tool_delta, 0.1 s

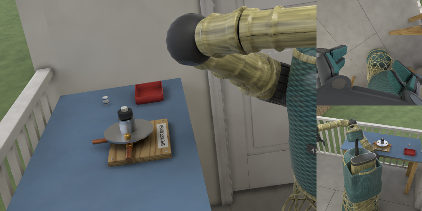R 408 428 645, 0 100 0, -66 0 75, 112. Base. Camera 702, -6 39 92, 99 15 0

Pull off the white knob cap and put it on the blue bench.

R500500500500500500500 B500500425
